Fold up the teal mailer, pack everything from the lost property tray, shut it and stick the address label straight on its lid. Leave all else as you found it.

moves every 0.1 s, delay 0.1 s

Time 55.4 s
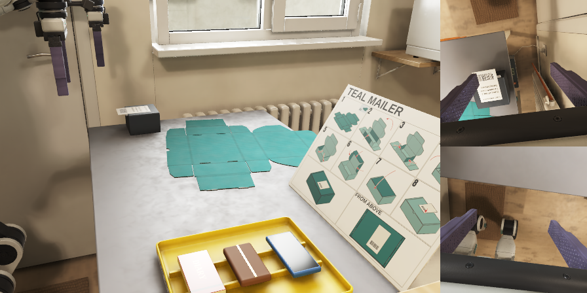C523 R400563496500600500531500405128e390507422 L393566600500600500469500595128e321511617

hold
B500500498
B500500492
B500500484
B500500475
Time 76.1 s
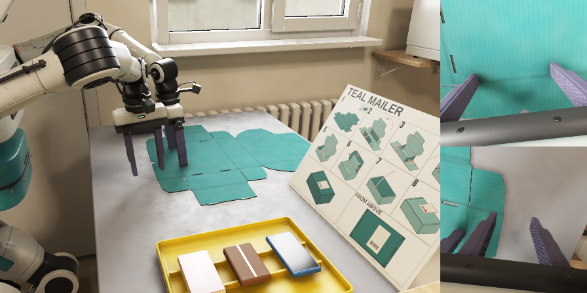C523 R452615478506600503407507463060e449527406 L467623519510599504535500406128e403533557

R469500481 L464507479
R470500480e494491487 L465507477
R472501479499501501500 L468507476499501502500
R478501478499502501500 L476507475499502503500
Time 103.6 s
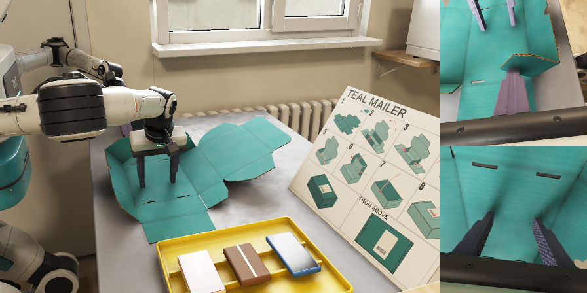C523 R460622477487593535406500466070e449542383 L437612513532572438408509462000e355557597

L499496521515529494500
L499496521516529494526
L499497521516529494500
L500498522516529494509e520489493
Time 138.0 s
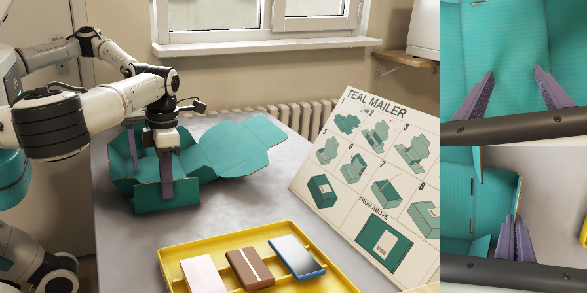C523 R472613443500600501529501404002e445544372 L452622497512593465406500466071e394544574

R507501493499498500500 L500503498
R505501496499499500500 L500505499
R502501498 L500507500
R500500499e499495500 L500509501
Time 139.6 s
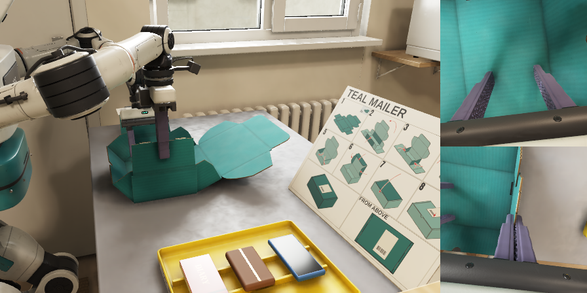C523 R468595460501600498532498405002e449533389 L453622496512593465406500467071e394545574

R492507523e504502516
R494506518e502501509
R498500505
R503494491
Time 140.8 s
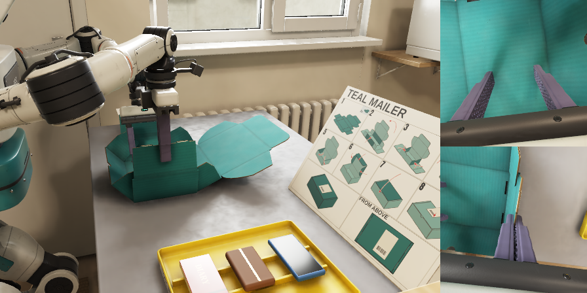C523 R470595455500600500533500406002e448535383 L453618496512593465406500467071e394543574

L507457529505500509540
L511462533504501509528
L517474539503501509500
L522485544502501508508
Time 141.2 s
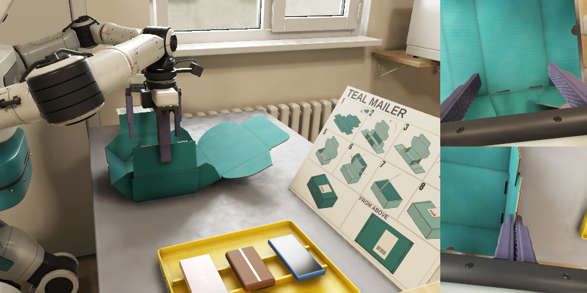C523 R470595455500600500533500405002e448535384 L456600508501596471406491467120e394536571

L523492545502500508500
L522494543502500507500
L515496528
L506500510501500501500
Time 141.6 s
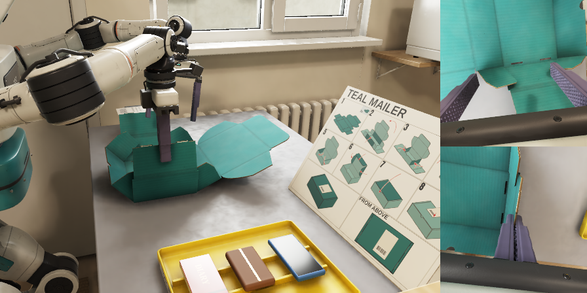C523 R470595455500600500533500405002e448535384 L466594528489596473408480468128e401537563

L501501502
hold
L500501500
L499510500
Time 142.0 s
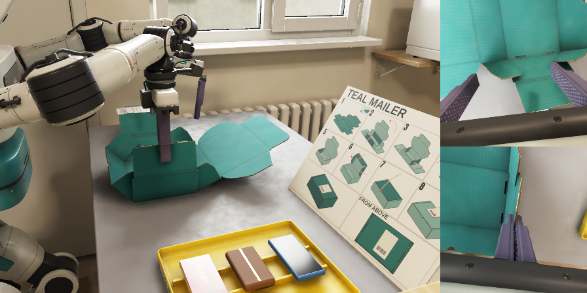C523 R470595455500600500533500405002e448535384 L467594530487596473408479468128e402538561

L498521501e498505506
L498528502500501500500
L497527501
L491516498
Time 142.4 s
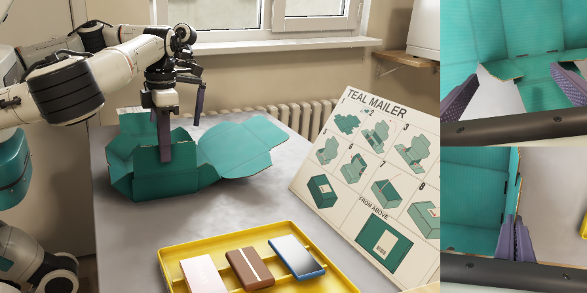C523 R470595455500600500533500405002e448535384 L466601531487596474408479468128e401540563

L483502494
L481493491500501500500
L483489489500503500500
L483489487500505500500
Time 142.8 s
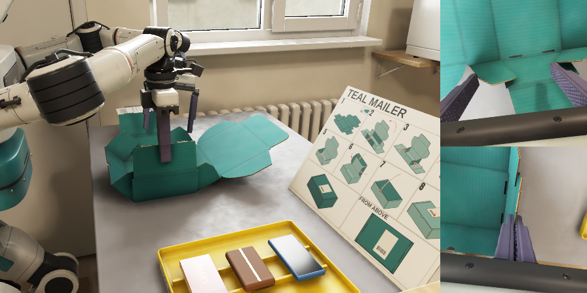C523 R470595455500600500533500406002e448535384 L460604528488596474407479469128e397540569

L482492485500505500500
L482496485500505500500
L482500486500505500500
L482503489500505501500
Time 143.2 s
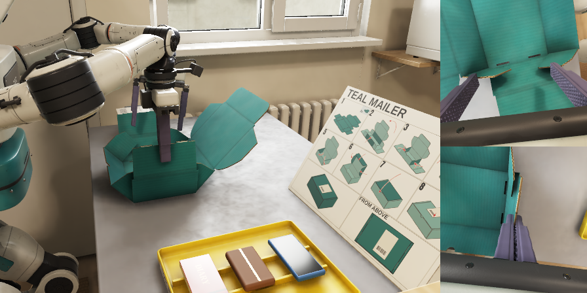C523 R469595455500600500533500406002e448535384 L453600522487596476405481475128e394537572

L481506493500505501500
L480509496499505501500
L480512497499505501500e493502508
L486514498500504500500
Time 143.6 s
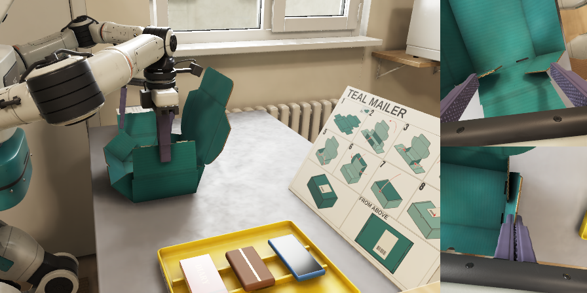C523 R469595455500600500534500406002e448535384 L445601519487596477403483482128e390537575

L493516500501502497500
L497515501501501498500
L498512501500500501483
L502510502500500504500
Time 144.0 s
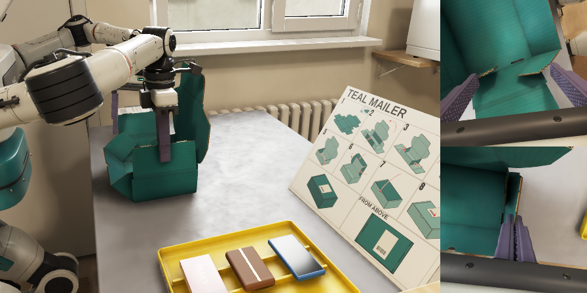C523 R469595455500600500533500406002e448535383 L441604518494597478401491486127e386537579

L506509502500499506466
L509510502500497507500
L509510501500495507460
L508510499500492504500
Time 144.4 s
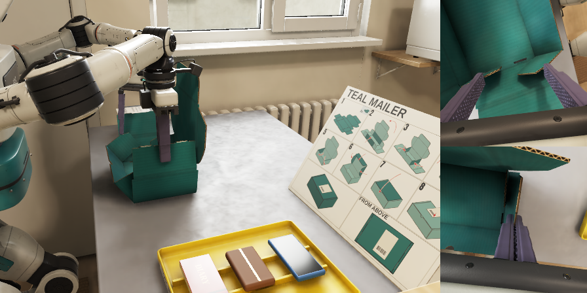C523 R469595455500600500534500406002e448535383 L444604518492597477402488484095e388537577

L507509498501490501486
L508510500502489497500
L506510499502489494488
L506512502503492493500
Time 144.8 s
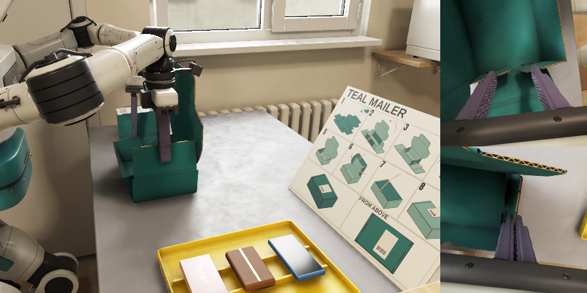C523 R469595455500600500534500406002e448535383 L447605517496597477405490471062e389537577

L505510502503496494500
L504510503502499496500
hold
hold
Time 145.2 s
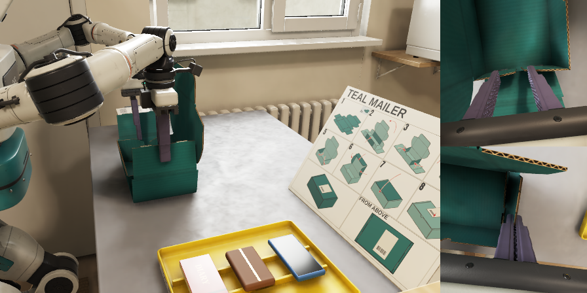C523 R469595455500600500533500406002e448535384 L450606517509598480407502464050e386536579

L501510502501499502500
L501510502501499501497
L502511503503500496500
L502512503505500492495e494496503
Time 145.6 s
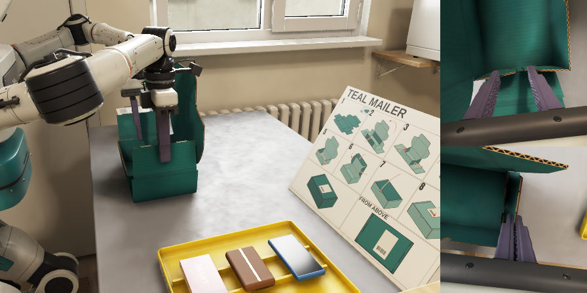C523 R469595455500600500533500406002e448535383 L450606517510598481407503464050e386536579

L502512503505500490500e493495503
L501511503504500491500
L500511502
L499511502501500501500
